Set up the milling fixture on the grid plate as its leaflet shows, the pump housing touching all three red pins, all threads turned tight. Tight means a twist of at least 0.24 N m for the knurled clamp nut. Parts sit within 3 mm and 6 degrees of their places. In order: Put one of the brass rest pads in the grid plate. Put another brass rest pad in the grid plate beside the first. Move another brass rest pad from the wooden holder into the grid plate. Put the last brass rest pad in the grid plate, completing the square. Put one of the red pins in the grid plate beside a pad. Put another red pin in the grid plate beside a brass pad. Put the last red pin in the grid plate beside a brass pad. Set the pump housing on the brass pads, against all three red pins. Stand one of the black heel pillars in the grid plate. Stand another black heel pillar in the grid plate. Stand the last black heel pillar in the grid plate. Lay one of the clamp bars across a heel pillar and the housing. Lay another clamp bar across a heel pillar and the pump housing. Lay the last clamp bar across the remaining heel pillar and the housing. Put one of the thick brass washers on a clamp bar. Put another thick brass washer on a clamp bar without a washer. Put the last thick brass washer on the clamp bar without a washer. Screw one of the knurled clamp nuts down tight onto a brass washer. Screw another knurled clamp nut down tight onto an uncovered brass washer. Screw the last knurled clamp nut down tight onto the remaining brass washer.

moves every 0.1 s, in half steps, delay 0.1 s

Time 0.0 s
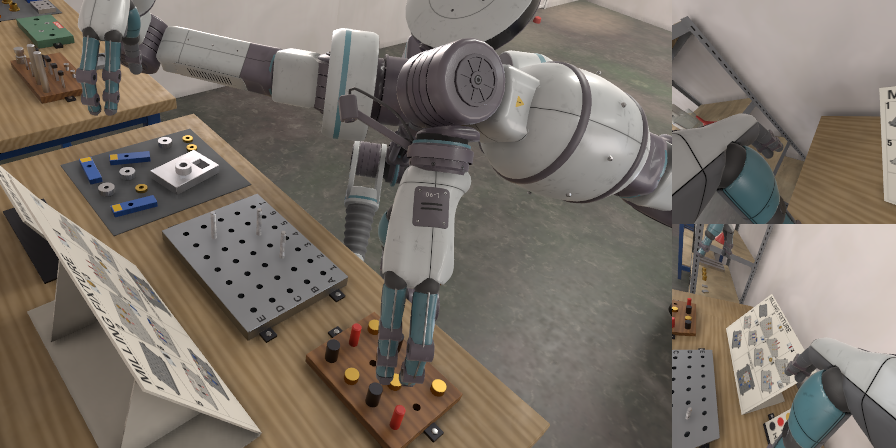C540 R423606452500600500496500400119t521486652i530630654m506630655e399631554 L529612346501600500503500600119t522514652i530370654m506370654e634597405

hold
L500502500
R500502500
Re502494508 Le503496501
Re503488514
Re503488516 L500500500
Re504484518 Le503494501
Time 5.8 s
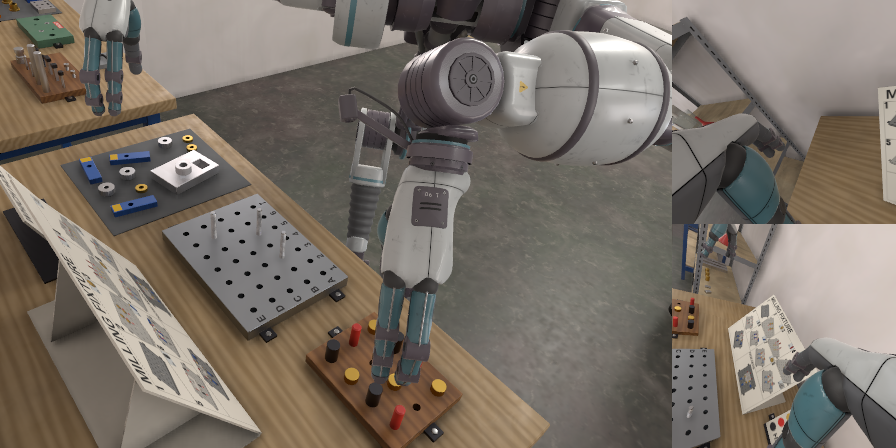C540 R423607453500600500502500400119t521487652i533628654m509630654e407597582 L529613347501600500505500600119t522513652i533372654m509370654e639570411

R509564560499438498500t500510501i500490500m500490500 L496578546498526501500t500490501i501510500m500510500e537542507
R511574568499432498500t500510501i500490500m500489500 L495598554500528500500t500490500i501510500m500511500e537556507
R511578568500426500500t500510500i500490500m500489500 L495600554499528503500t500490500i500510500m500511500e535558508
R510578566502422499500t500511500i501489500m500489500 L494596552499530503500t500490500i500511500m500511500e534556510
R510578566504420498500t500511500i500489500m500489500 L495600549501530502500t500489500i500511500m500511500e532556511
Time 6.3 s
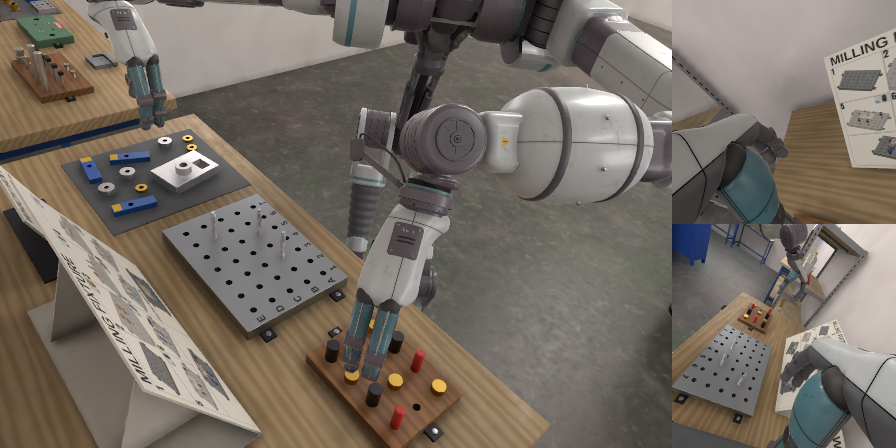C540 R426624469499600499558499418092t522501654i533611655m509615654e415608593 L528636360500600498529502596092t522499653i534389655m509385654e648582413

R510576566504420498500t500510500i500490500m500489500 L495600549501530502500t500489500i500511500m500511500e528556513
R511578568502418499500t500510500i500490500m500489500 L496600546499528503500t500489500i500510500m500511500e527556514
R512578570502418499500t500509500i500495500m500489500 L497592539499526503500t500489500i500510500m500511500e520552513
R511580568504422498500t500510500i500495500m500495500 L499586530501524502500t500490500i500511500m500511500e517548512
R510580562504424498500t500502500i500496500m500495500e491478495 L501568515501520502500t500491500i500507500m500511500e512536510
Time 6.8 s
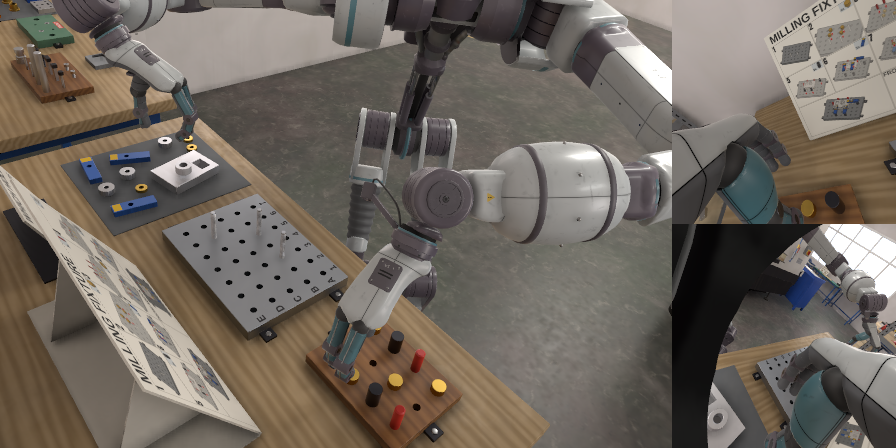C540 R429645487501600498598499479059t522517653i534596655m509597655e418611596 L527663372499600497553503585058t522482653i534405655m509403654e655597416

R508580558504428500500t500503500e488474494 L500552504499514503500t500491500i500506500m500510500e506526508
R508576549504434500500m500498500e486476489 L500528500t500491500i500504500m500505500
R507570537503440501500t501513498i500493499m500494499 Lt500499499i500504499
R503558521503454501500t500502500i500500499m500499500 L499500503t501488497i499509498m500507498
R501544511503468501500i500502500 Lt500499500i500501500m500501500
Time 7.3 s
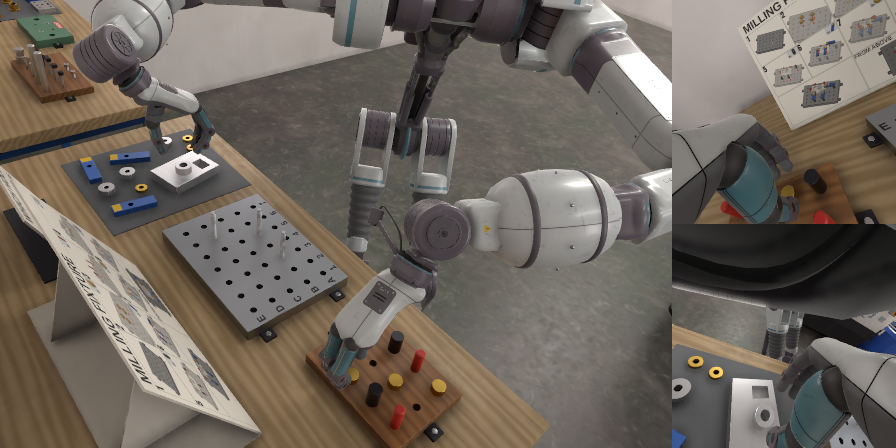C540 R431664500502600500593498537050t522522653i534592655m509593654e416607594 L527674374498600497562504578035t522470653i534415655m509415654e657603417

R500526504501484502500 Lt500497500i500501500m500502499
R500508500501494502500 Lt500488498i499505499m500506498
Rm500501500 Lt499501501i500498501m500499501
hold
L502502499i501495501
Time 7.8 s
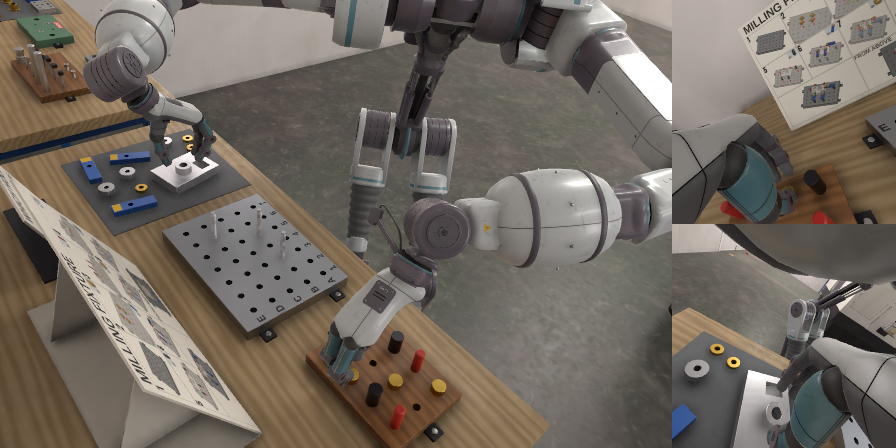C540 R432672502501600501584498555048t521524653i534592655m509592654e413606591 L527674374497600497562504578018t522460651i533422654m509421653e657603417

L509512496501500497500m500498500
L514522493500500496500
L511524495
L504520498
L500514500
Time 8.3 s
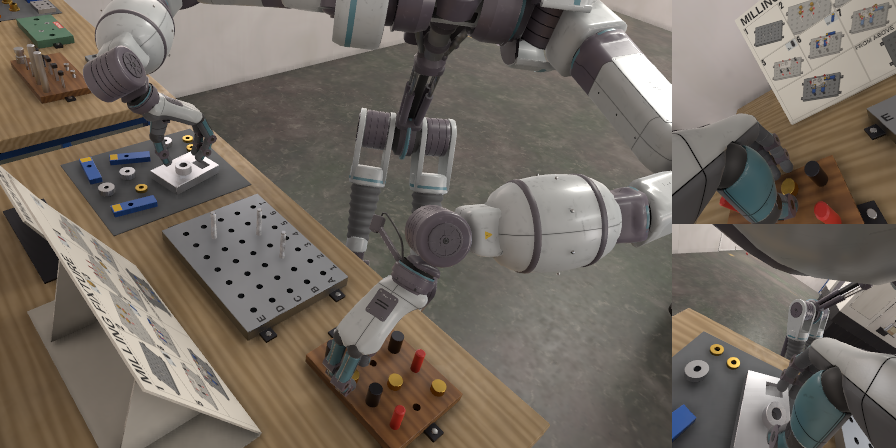C540 R432672502501600501584498555048t521524653i534592655m509592654e413606591 L529678373499600497562502578030t521467653i534417655m509416654e657605418

L500508500
L500504500
Lt500497500i500502500m500501500
Lt501494500i500506500m500505500
hold
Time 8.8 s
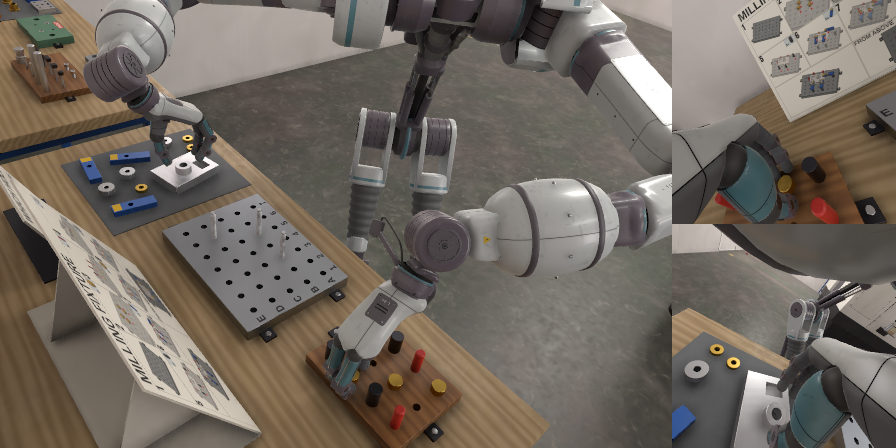C540 R432672502501600501584498555048t521524653i534592655m509592654e413606591 L529680374499600497562502578029t521467653i534418655m509417654e657606418

Lt501494500i500506500m500505500
Lt500494500i500506500m500505500
Lt500494500i500503500m500505500
Lt500493499i500500499m500501500
Lt500496499i499503499m500501500
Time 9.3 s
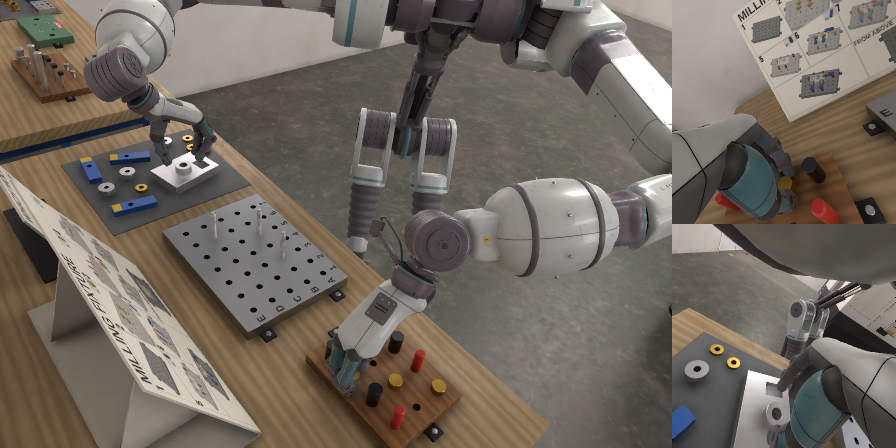C540 R432672502501600501584498555048t521524653i534592655m509592654e413606591 L529679374499600498562502578017t521461654i534425655m509424655e657606418

Lt501492497i499506498m500503498
Lt501488496i499508498m500506497
Lt501487496i499508498
hold
hold
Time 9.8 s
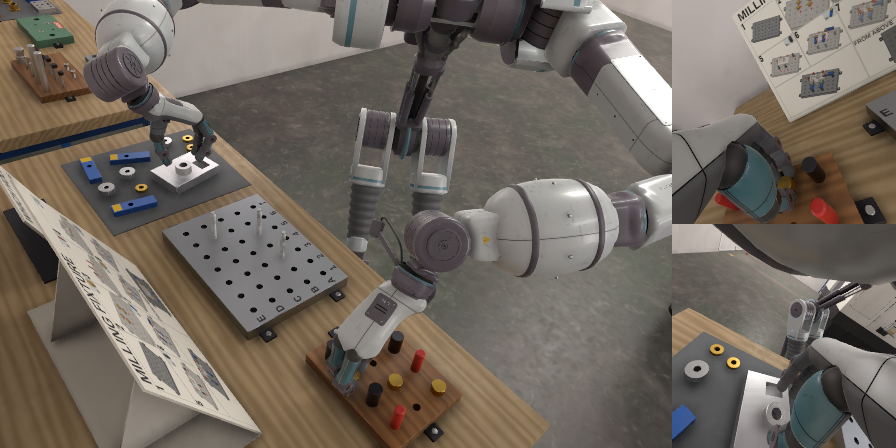C540 R432672502501600501584498555048t521524653i534592655m509592654e413606591 L529680374499600497562502578014t521460653i534426655m509424654e657606418

L499482498
L498460501e500472496
L488434512e496456491
L476424527500502500500
L456432548
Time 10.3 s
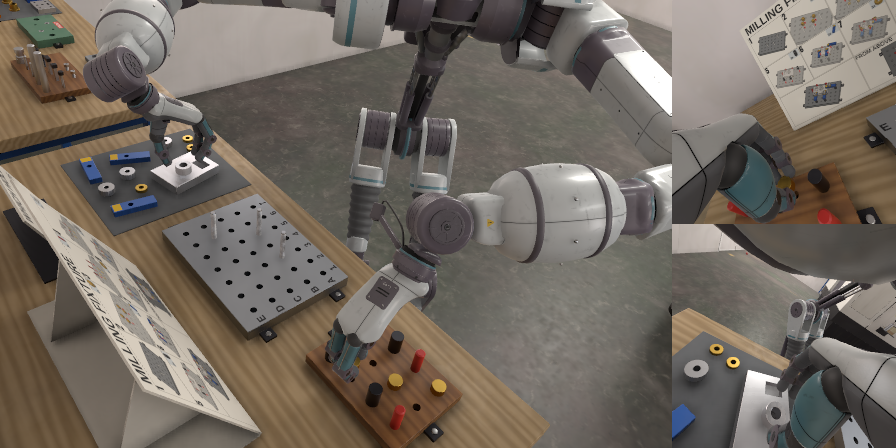C540 R432672502501600501584498555048t521524653i534592655m509592654e413605591 L528672374499600497562503579014t521460653i534426655m509424654e657601417

L440448565502502499500
L428468572501504497500e440486482
L426482576e431490482
L427494578502502499500e429500486
L427500580502504499500e427508487
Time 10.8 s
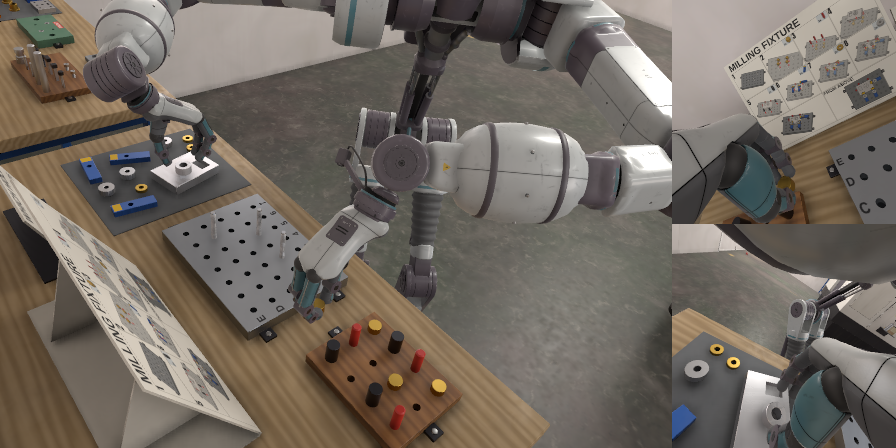C540 R432672502501600501584498555048t521524653i534592655m509592654e413605591 L510660393500600497564502577014t521460653i534426655m509424654e645596413

L427502578e422510491
L425508579500504500500e420514495
L425508579500504500500e417514498
L427512580502504499500e415516499
L427508578t503488497e414514502
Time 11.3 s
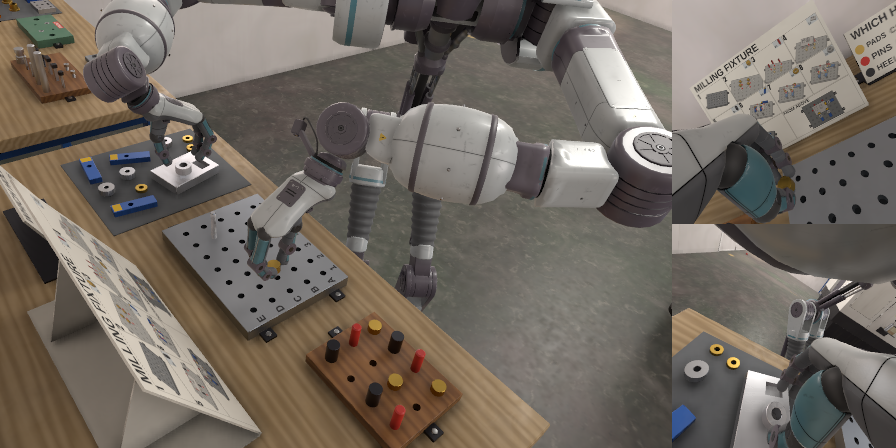C540 R432672502501600501584498555048t521524653i534592655m509592654e413605591 L491661414500600498566501575014t521460653i534426655m509424654e624599411

L427510578500504500500e412516507
L428514577e415542517
L431522573500504500500e422590531
L441530562e434602539
L453534550e449590538
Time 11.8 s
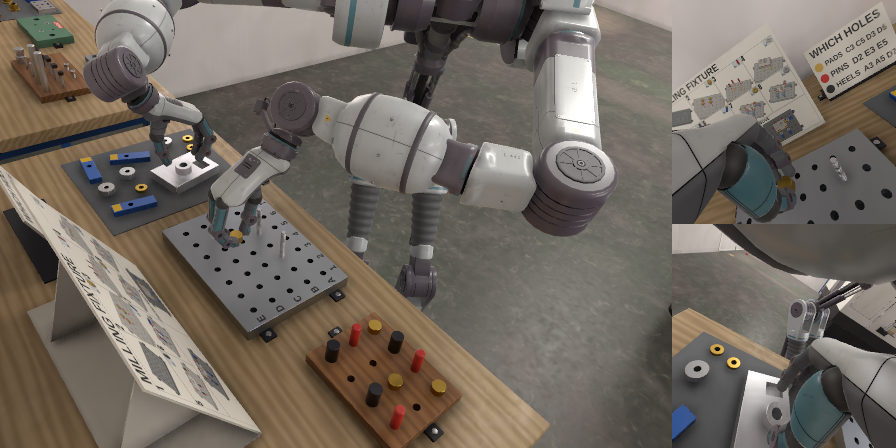C540 R432672502501600501584498555048t521524653i534592655m509592654e413605591 L472666435501600499569500572014t522460653i534426655m509424654e601610415

L472536529e472576534
L489538514500502500500e492554524
L499522503
L500508500
hold
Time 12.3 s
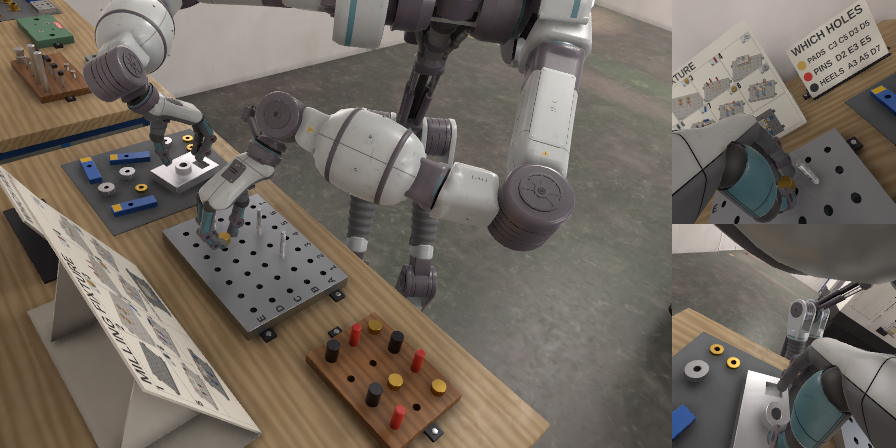C540 R432672502501600501584498555048t521524653i534592655m509592654e413605591 L467673440501600498570500572014t522460653i534426655m509424654e594627422

hold
L500502500
L501506502
L501508502
L500508500
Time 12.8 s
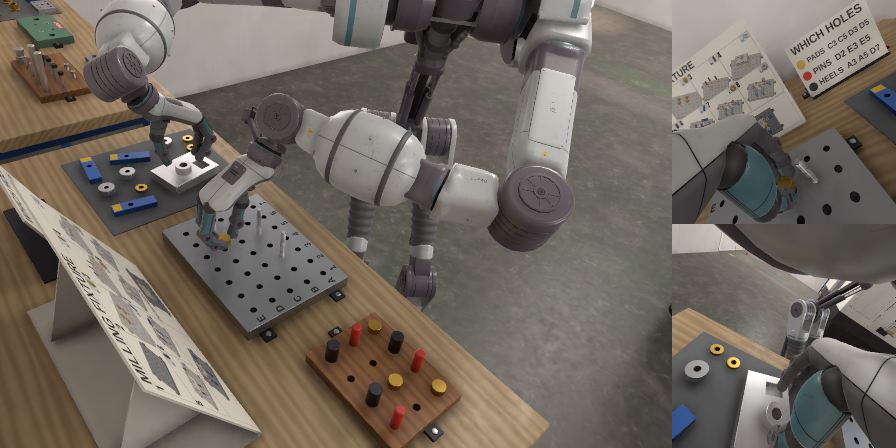C540 R432672502501600501584498555048t521524653i534592655m509592654e413605591 L467675441501600498570500572014t522460653i534426655m509424654e594627423

L499508498e503514505
L500510500e503524510
Le502520508
L500502500
hold
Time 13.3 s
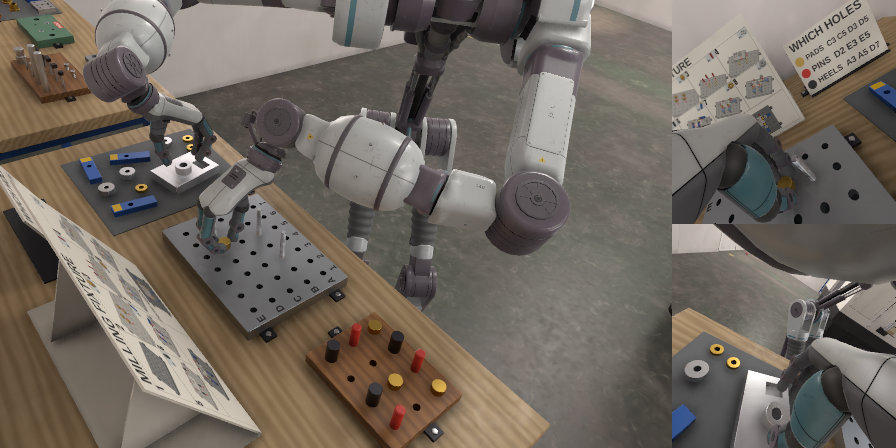C540 R432672502501600501584498555048t521524653i534592655m509592654e413605591 L466676440501600499570500572014t522460653i534426655m509424654e594631424

hold
L500506500
L500510500
L500510500
L500508500t501491498i499505499m500504499
Lt500497499i500502499m500501499
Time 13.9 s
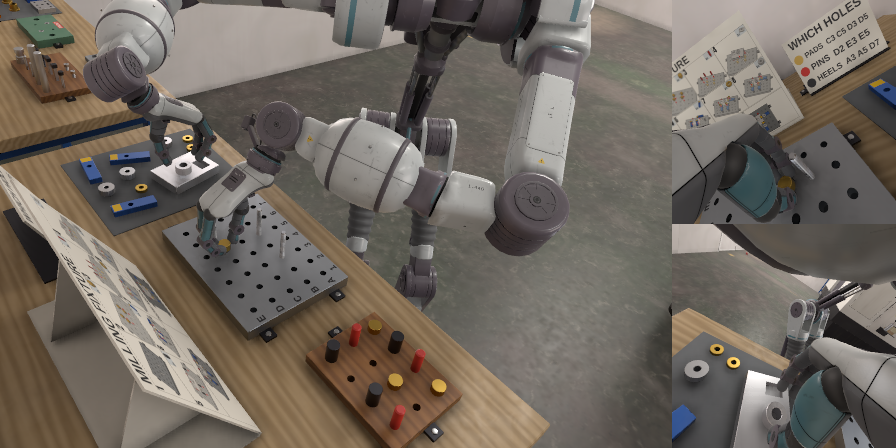C540 R432672502501600501584498555048t521524653i534592655m509592654e413605591 L466678440501600499570500572014t522460653i534426655m509424654e595632425

L500502500t500501500i500499500m500499500
hold
Lt500501500i500499500m500499500
Li500499500m500499500
Lt500503500i500497500m500497500
Lt500507500i500491500m500493500
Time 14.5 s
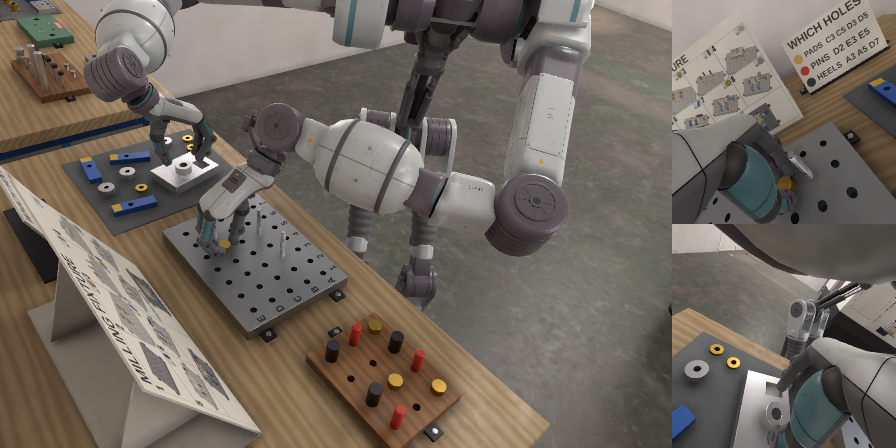C540 R432672502501600501584498555048t521524653i534592655m509592654e413605591 L466679441501600499570500572018t521462653i535424655m509423654e595633425

Lt500507500i499493500
Lt500507500i499496500m500497501
L500496500
L502478499500504500500t501504500
L505456497500508500500t501500500
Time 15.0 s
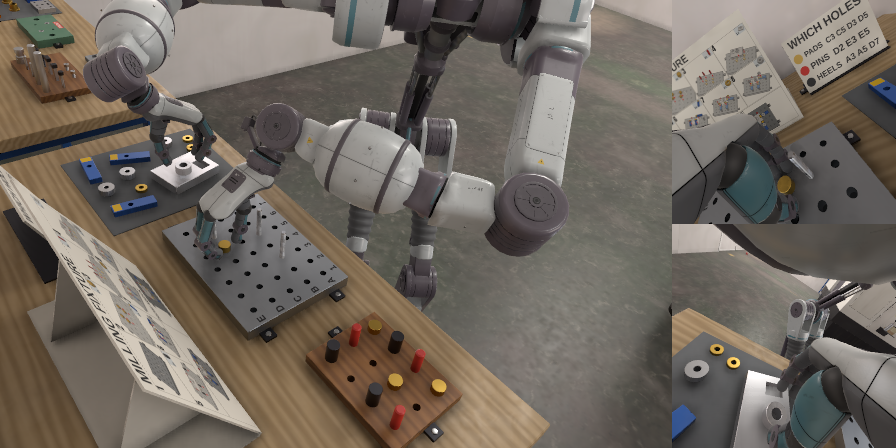C540 R432672502501600501584498555048t521524653i534592655m509592654e413605591 L466679441501600499570500572032t521469653i534417655m509416655e595632425

L525440488500514500500t500498500e532462475
L547436473501520502500e564454467
L569446460501526502500e593458468
L586464452500530500500e613468476
L593480448500532500500e624472484
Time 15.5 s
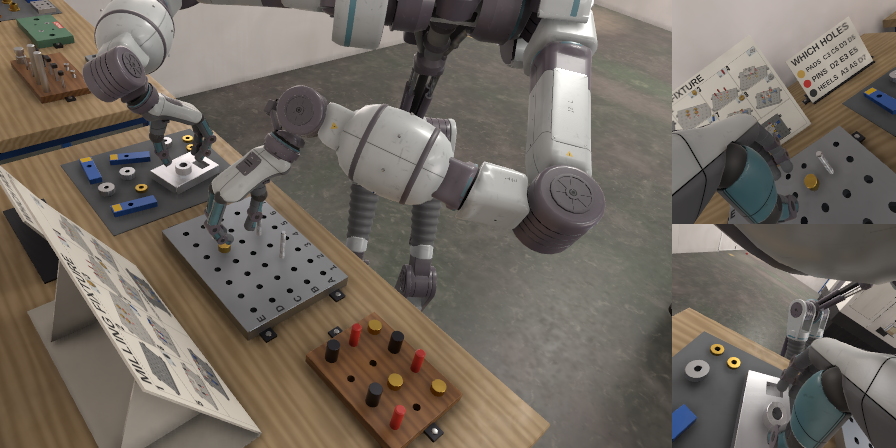C540 R431672502501600501584498555048t521524653i534592655m509592654e413606591 L473666437500600498578501562031t522468653i534417655m509417655e607623418

L592490447501532502500e624472491
L592496447501534502500
L593500448503536501500
R500500500 L593502448502536499500
L594504446502534499500
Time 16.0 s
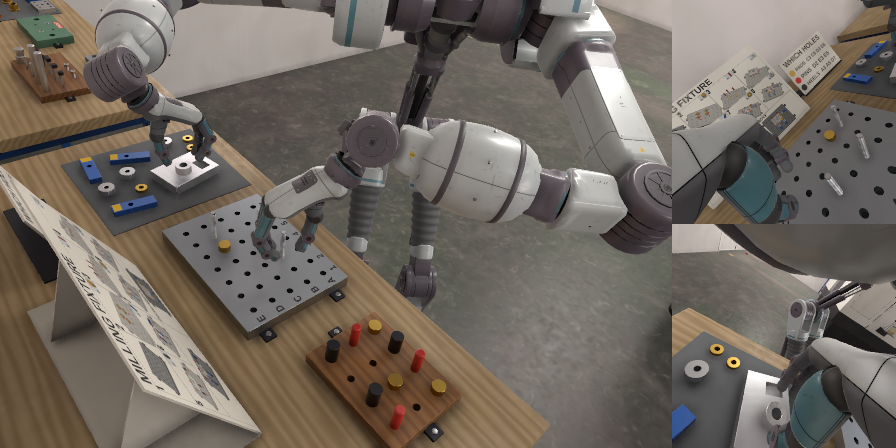C540 R432672502501600501584498555048t521524653i534592655m509592654e413606591 L499662422498600498594502533031t521468653i534417655m509417655e639616416

L593506444503534501500
L592508447503534501500
L592514447502534499500e576482523
L590520447502532499500e565490524
L583532451502528499500e554506525
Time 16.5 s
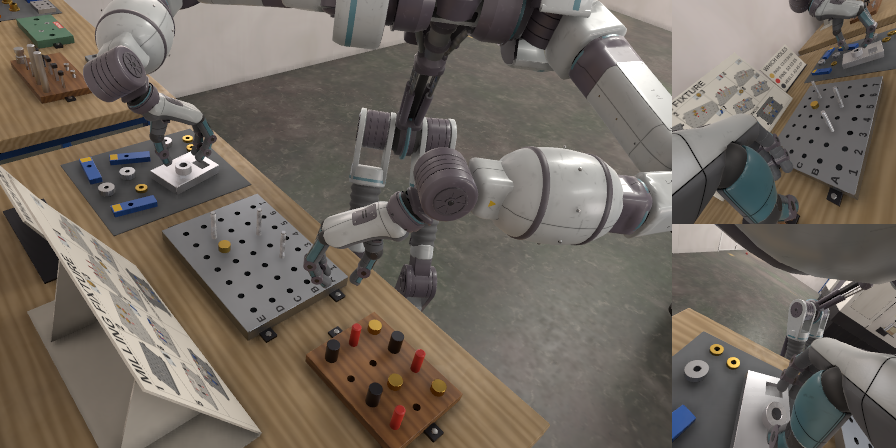C540 R432672502501600501584498555048t521524653i534592655m509592654e413605591 L524663408498600499600502501031t521468653i534417655m509417655e663611421

L573546458502526499500e540520523
L549556472502520499500e519526517
L524558486502514499500e503526510
L507552497502508499500
L501536497
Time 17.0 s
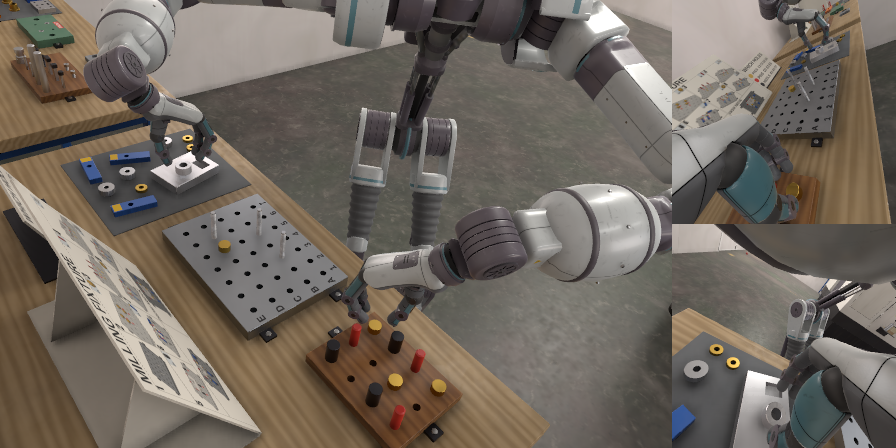C540 R432672502501600501584498555048t521524653i534592655m509592654e413605591 L539675399497600501598503480031t521468653i534417655m509417655e672615427

L498518501
hold
hold
Lt500499500i500503499m500503499
Lt501495500i500506499m500506499
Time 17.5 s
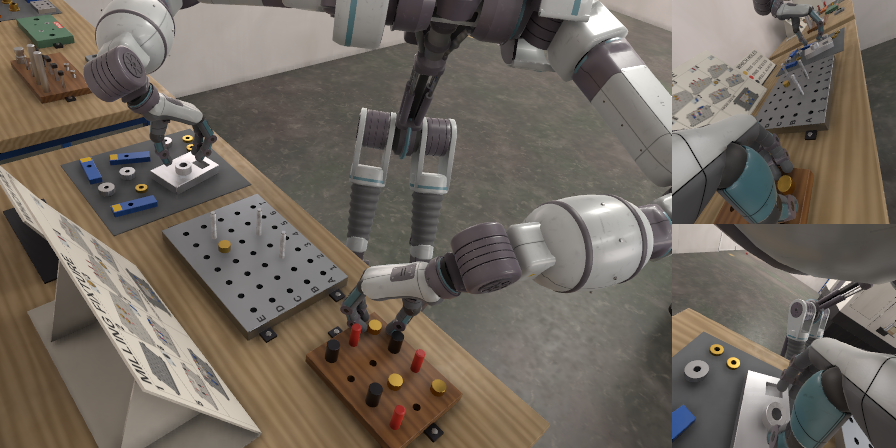C540 R432672502501600501584498555048t521524653i534592655m509592654e413605591 L540680399497600501598503479031t521468653i534417655m509417655e671618427

Li500505500
Li500504500m500504500
Lt500496500i500504500m500504500
Lt500496500i500505500m500499500
Lt500495500i500499500
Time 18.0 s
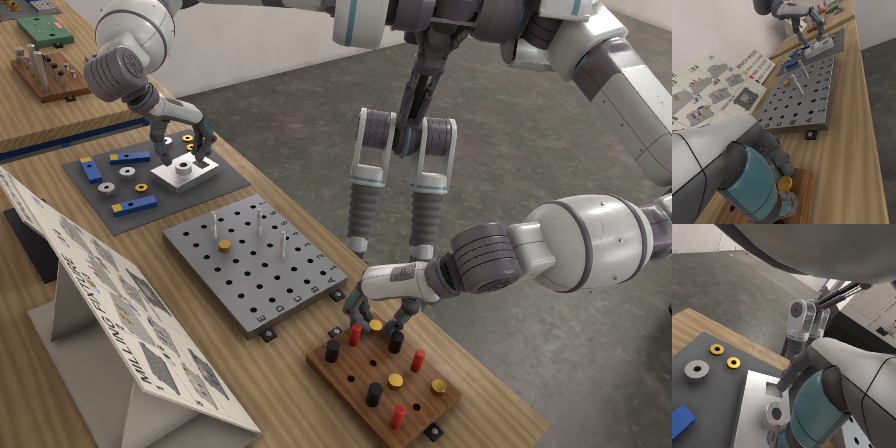C540 R432672502501600501584498555048t521524653i534592655m509592654e413605591 L539680399497600501598503479020t521464653i534424655m509423654e671618427

Lt500495500m500498500
Lt500494500
Lt500494500
Lt500496499i500502500m500502500
Lt501492497i499505499m500504499
Lt501489496i499507498m499506498
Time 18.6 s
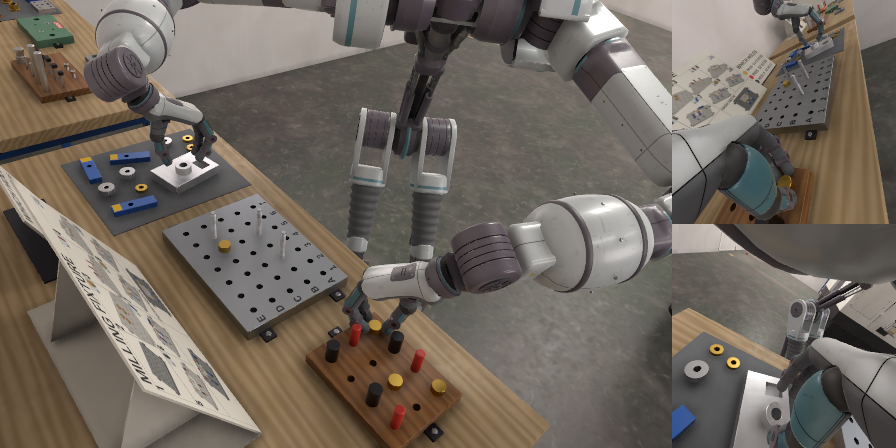C540 R432672502501600501584498555048t521524653i534592655m509592654e413605591 L540679399498600501598503479018t521459654i534422655m509421655e671618427

hold
Lt501489497m500506498
hold
Lm500505498
L500498500
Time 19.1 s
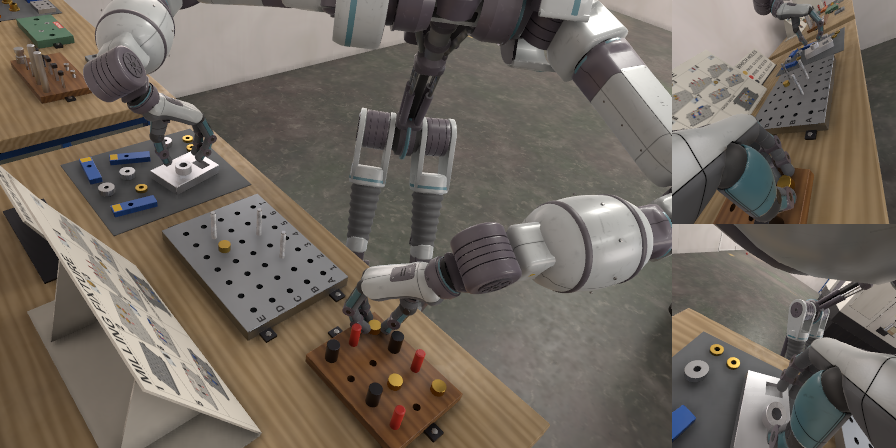C540 R432672502501600501584498555048t521524653i534592655m509592654e413605591 L540680399497600501598503479015t522458653i534424654m509423654e671618427

L500480500498502501500
L498456501498504501500
L485430510500508500500e489466483
L469420524502514499500e474460475
L445424538502518499500e455466471
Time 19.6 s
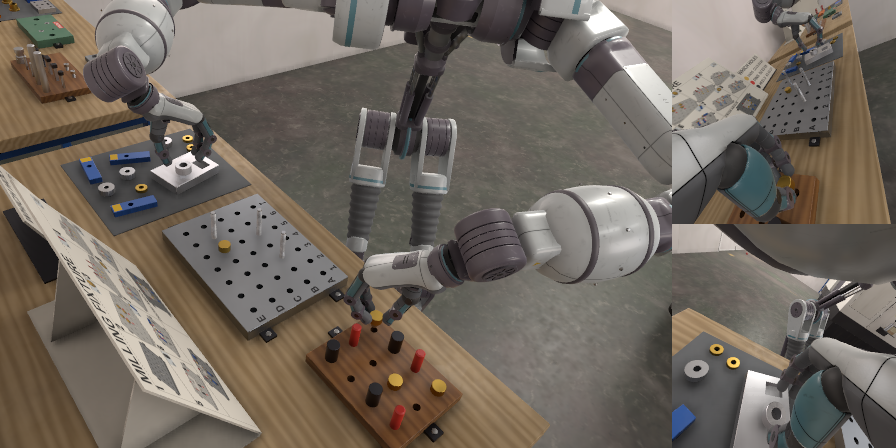C540 R432672502501600501584498555048t521524653i534592655m509592654e413606591 L538671400497600501597503476015t522458653i534424654m509423654e670614425

L426442549502518499500e438478468
L415462559502520499500e424490468
L412476562500522500500e417496471
L411486563501522502500e410500475
L409494564501522502500e405504479
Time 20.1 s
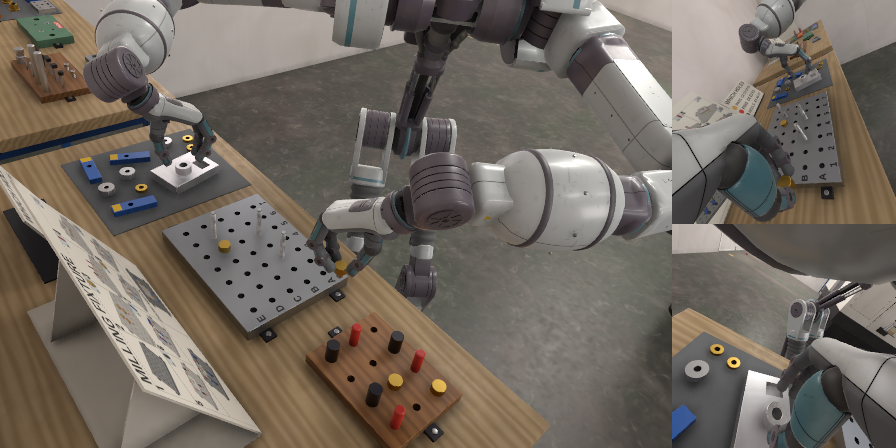C540 R432672502501600501584498555048t521524653i534592655m509592654e413605591 L519657413498600502591503459015t522458653i534424654m509423654e653608417

L408500567503524501500e401510484
L408500567503524501500e398510487
L409510564501522502500e396512492
L411514563501522502500e397514499
L412522562501522502500e396518506
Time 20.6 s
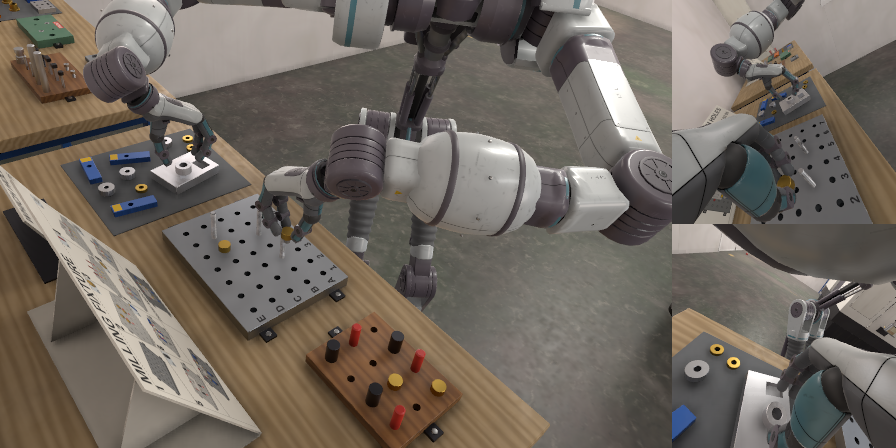C540 R432672502501600501584498555048t521524653i534592655m509592654e413605591 L495657431498600504580504440015t522458653i534424654m509423654e626610413

L418534560500520500500e401524512
L434546548500518500500e418528515
L452554534501518502500e439532516
L473552518501514502500
L490542507499510503500
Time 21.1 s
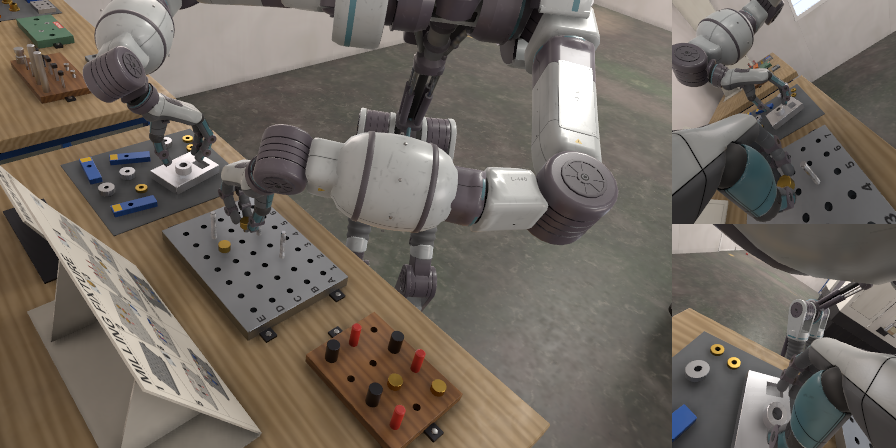C540 R431672502501600501584498555048t521524653i534592655m509592654e413606591 L476668445499600505567505426015t522458653i534424654m509423654e602617417

L499524503
Lt500489497
hold
L500500500
hold
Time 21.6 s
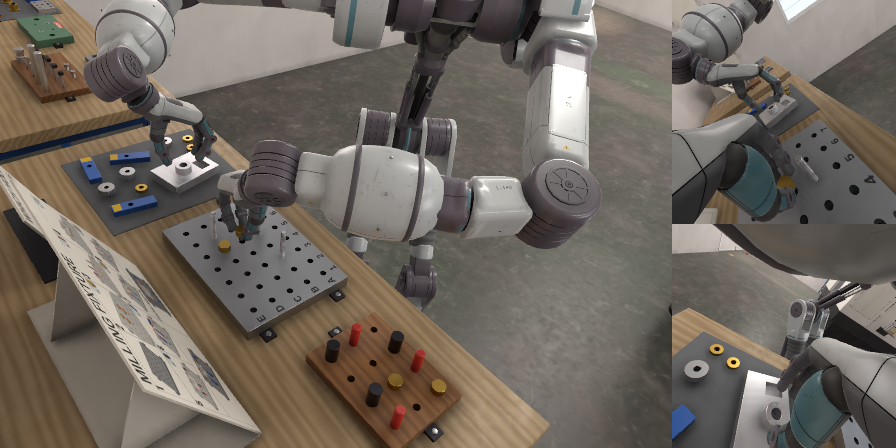C540 R432672502501600501584498555048t521524653i534592655m509592654e413606591 L474673446498600505564505423014t521458653i534424654m509423654e600620418

L500504500501500497500
L500506500500500496500
L500508500
L500508500
L502510499
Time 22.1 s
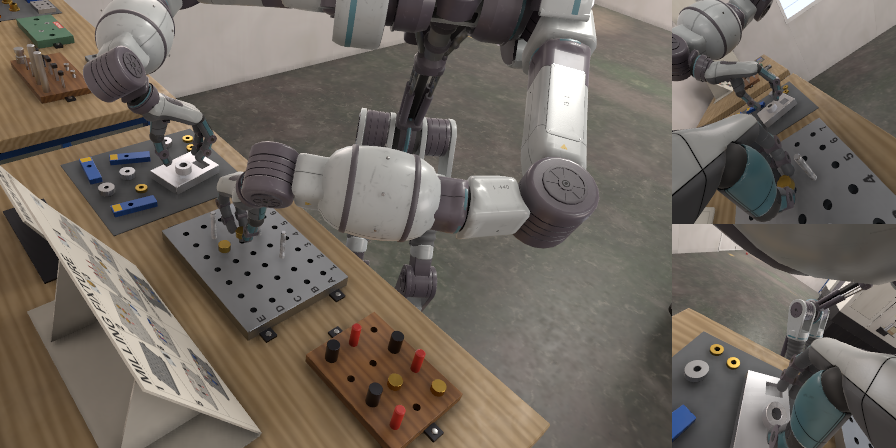C540 R432672502501600501584498555048t521524653i534592655m509592654e413606591 L474675446500600505564504423014t521458653i534424654m509423654e599620419

L502510499
hold
hold
hold
L500506500
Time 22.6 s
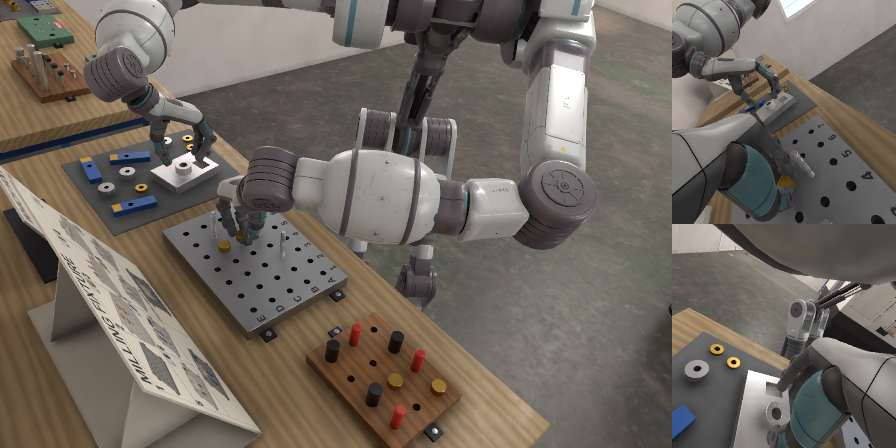C540 R432672502501600501584498555048t521524653i534592655m509592654e413606591 L474677446500600505564504423014t521458653i534424654m509423654e599622419

L500510500
L500510500
L499508498t500492498i499504499m500504498
L500506500t500497500i500501500m500501500
Lt500501500i500499500m500499500
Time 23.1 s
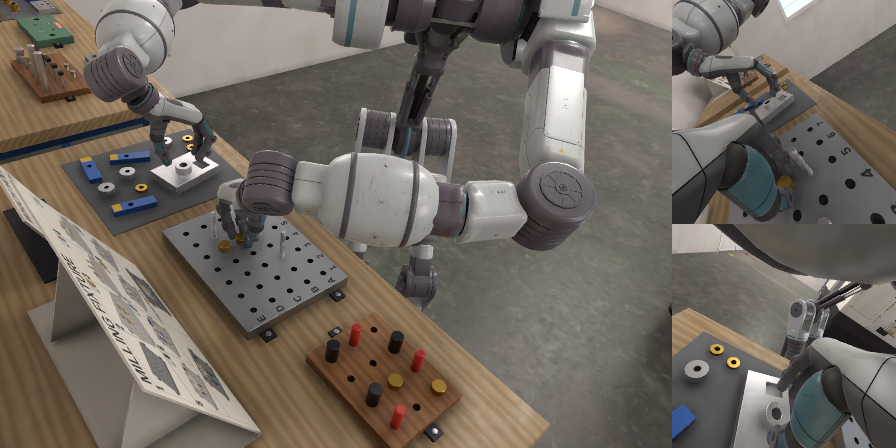C540 R432672502501600501584498555048t521524653i534592655m509592654e413606591 L474678446500600505564504423014t521458653i534424654m509423654e599623419

hold
Lt500501500i500499500m500499500
Lt500502500i500499500
Lt500504500i500497500m500497500
Lt500509500i500494500m500494500
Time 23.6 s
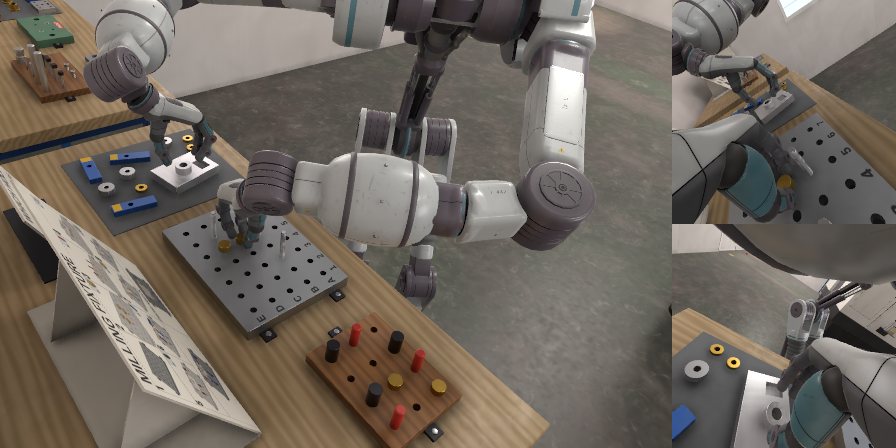C540 R432672502501600501584498555048t521524653i534592655m509592654e413606591 L474679446500600505564504423017t521459653i534422654m509421654e599623419

Lt500510500
Lt500510501i500498500m500498500
L499498498t500508501i500499500
L501476497500496500500t501507501e506482495
L506452495500488500500t501503500e518470487
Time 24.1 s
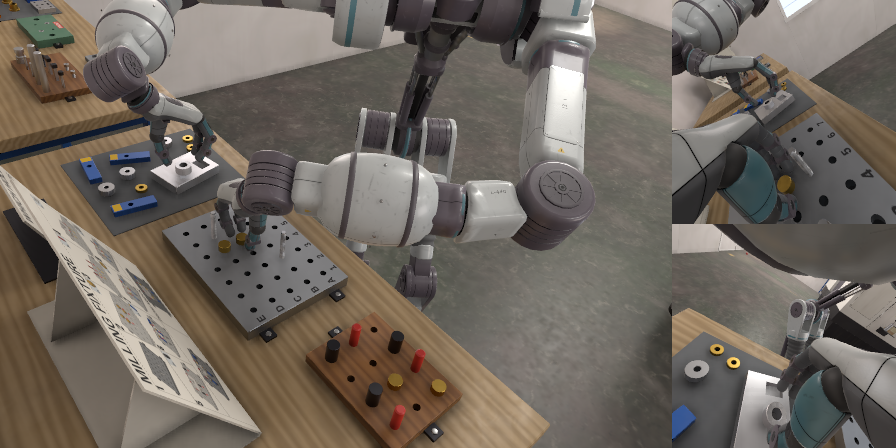C540 R432672502501600501584498555048t521524653i534592655m509592654e413606591 L474678446500600505564504423032t521469653i534417654m509416654e599623419

L524430482500478500500t500498500e546460480
L544426467501470502500t500496500e571458477
L565434446501464502500
L579456435500462500500t500498500
L586474429500460500500
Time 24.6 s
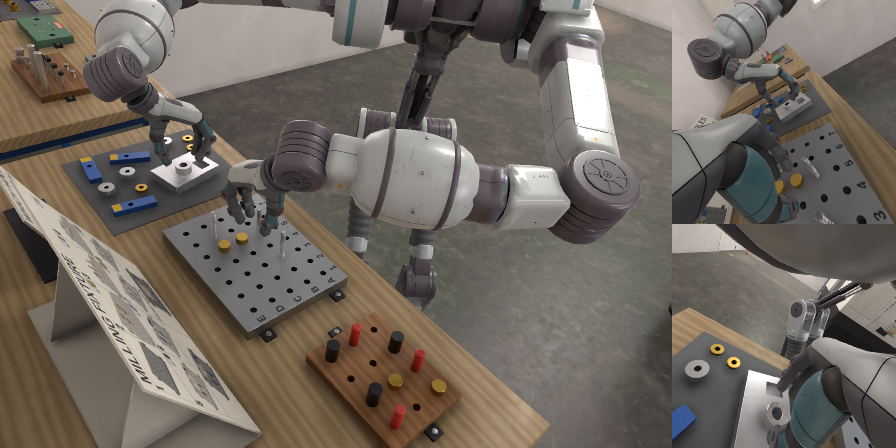C540 R432672502501600501584498555048t521524653i534592655m509592654e413605591 L483662439499600504579504439032t522469653i534416654m509416654e613612414

L586486429500456500500e616478501
L587496431500454500500e615480509
L588498429500452500500e612482515
L588504429500452500500e607488519
L588506429498452501500e600490523
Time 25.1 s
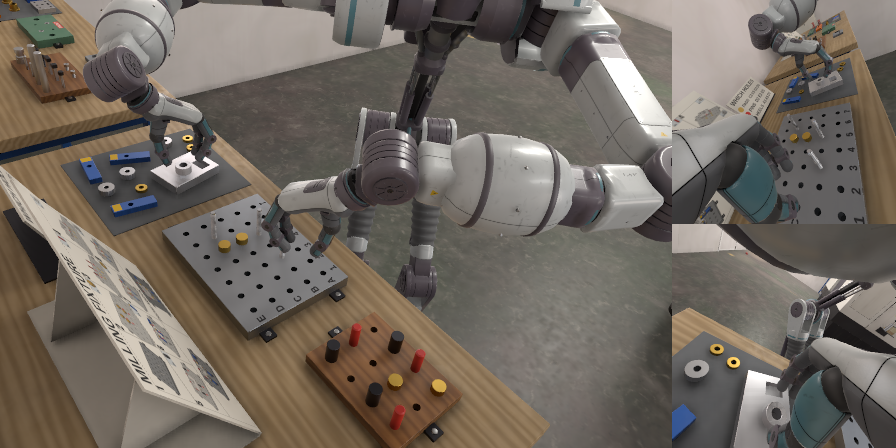C540 R432672502501600501584498555048t521524653i534592655m509592654e413605591 L506658420497600503597504477032t522468653i534416654m509416654e644607415

L588508429497450499500e594492528
R500500500 L586508429499450498500e586492530
L586508429499450498500e577496531
L586510429499452498500e572500534
L586506429497452499500e566500535
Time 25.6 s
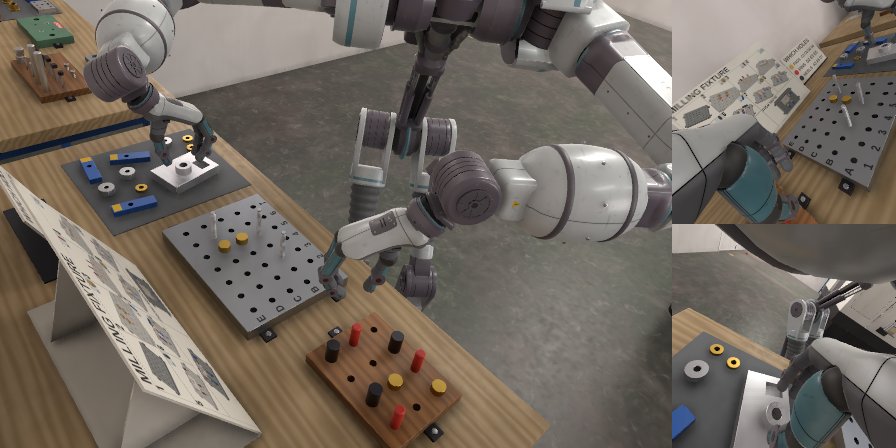C540 R432672502501600501584498555048t521524653i534592655m509592654e413606591 L527660402496600501598503518032t522468653i534416654m509416654e669605422

L586508429497454499500e560500533
L586516429499456498500e552506530
L586520429499458498500e545508529
L580532432499462498500e538514528
L572542438499464498500e528520526
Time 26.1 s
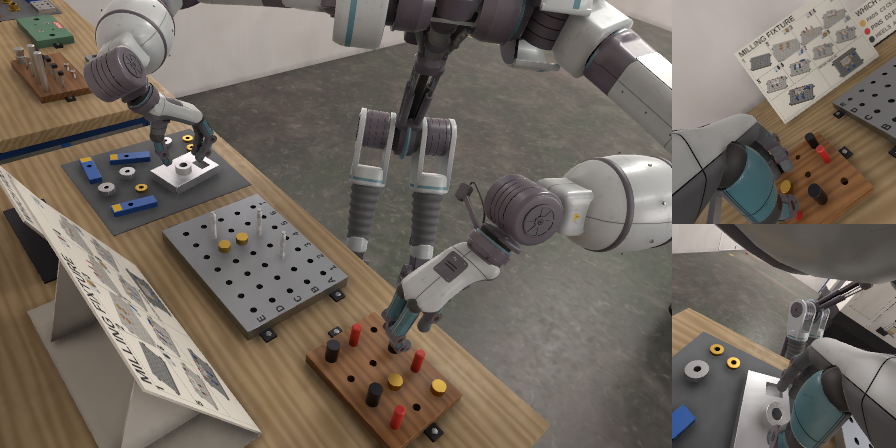C540 R432672502501600501584498555048t521524653i534592655m509592654e413606591 L550663383497600499581503558032t522468653i534416654m509416654e684606431

L551558458499470498500e514530520
L527564478496478497500e502534513
L510558493498488496500
L499540498499496498500t500498500i500501500m500501500
L498522501t500495500i500505500m500504500
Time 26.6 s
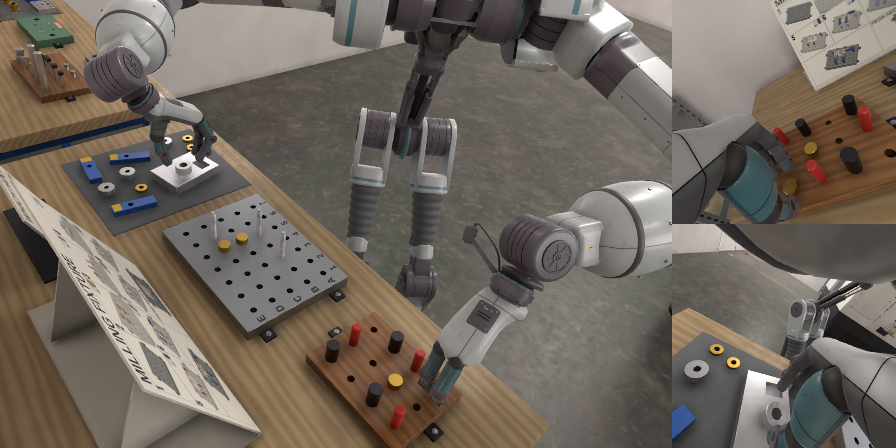C540 R432672502501600501584498555048t521524653i534592655m509592654e413605591 L564677371499600498562502578032t522468653i534416654m509416654e688613436

Lm500504500
Lt499500500i500505500m500505500
Li500505500m500505500
L497500499i500505500m500505500
Li499500500m500505500
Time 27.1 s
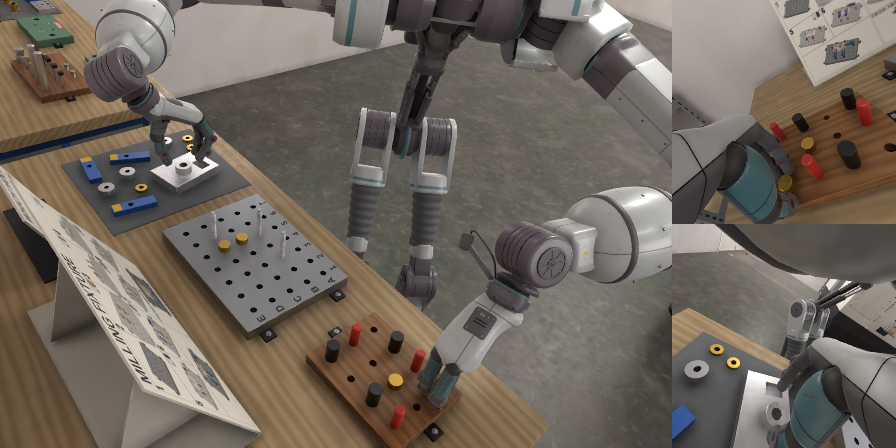C540 R432672502501600501584498555048t521524653i534592655m509592654e413605591 L564680371499600498562503578024t521466654i534422655m509422654e688615436

Lm500505500
Lt501497500i499502500m501500500
Lt501493499i500505499m500501499
Lt501490498i500506499m500502498
Lt501486497i499507498m499505498
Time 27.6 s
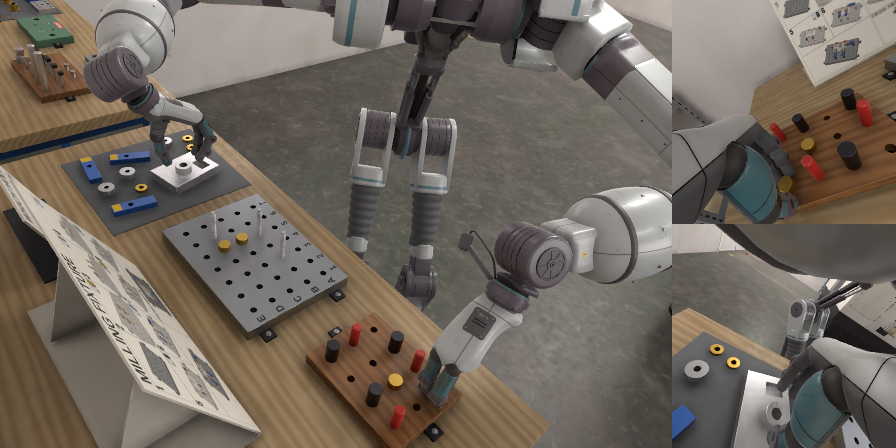C540 R432672502501600501584498555048t521524653i534592655m509592654e413605591 L564680371499600498562503578022t521467654i533423655m509426655e688615436

Lm500504498
Lt502486496i499507498m500505498
hold
hold
Lm500504499
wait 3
